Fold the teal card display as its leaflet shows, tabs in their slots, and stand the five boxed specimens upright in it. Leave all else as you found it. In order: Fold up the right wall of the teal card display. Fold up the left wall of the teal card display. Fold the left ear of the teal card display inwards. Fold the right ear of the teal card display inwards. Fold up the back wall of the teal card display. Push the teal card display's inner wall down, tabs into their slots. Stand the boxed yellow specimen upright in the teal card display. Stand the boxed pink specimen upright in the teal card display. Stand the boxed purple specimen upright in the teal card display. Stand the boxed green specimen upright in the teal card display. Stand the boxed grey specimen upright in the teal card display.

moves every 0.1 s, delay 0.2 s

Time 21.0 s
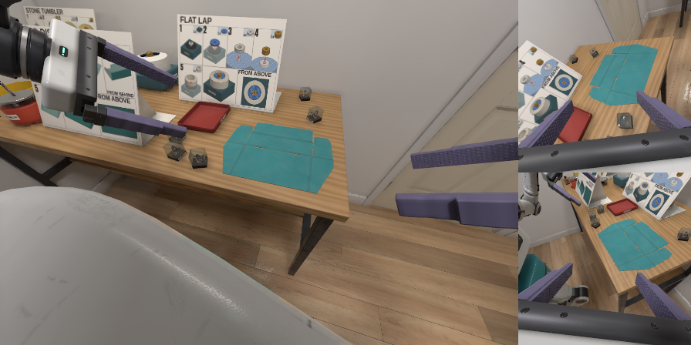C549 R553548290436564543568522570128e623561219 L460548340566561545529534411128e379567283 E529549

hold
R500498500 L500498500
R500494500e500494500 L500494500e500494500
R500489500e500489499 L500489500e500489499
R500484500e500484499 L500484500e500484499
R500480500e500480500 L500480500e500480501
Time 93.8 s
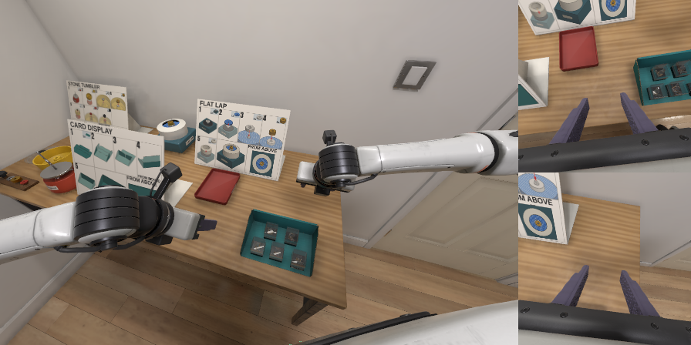C544 R549610349515583553596500472064e611539300 L463609316514587547596500472064e383556260 E488544

hold
R500500500
hold
hold
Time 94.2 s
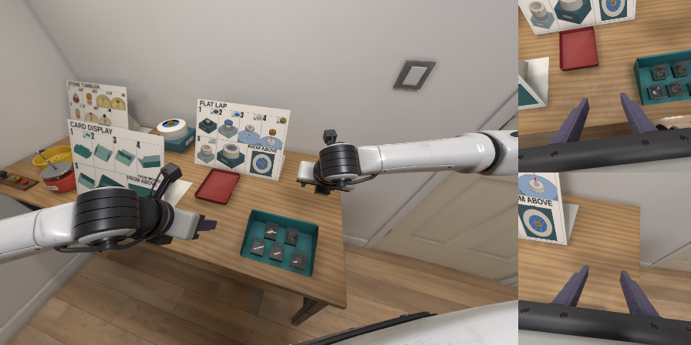C544 R549610349515583553596500472064e611539300 L463609316514587547596500472064e383556260 E488544

hold
hold
hold
hold
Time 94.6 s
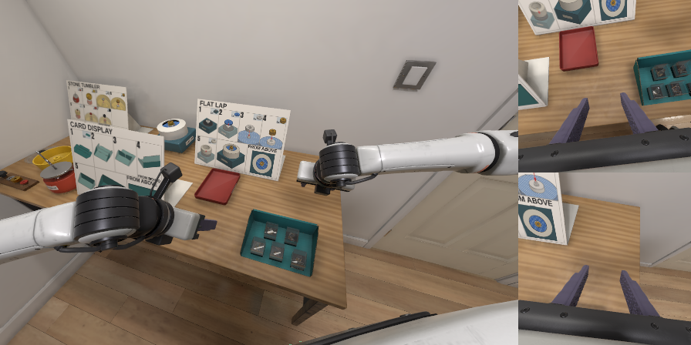C544 R549610349515583553596500472064e611539300 L463609316514587547596500472064e383556260 E488544

hold
hold
hold
hold
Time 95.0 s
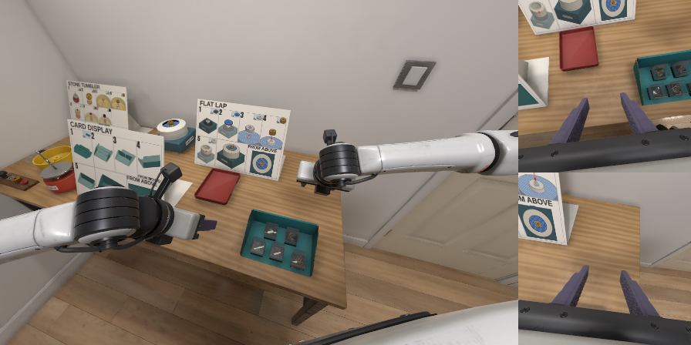C544 R549610349515583553596500472064e611539300 L463609316514587547596500472064e383556260 E488544

done
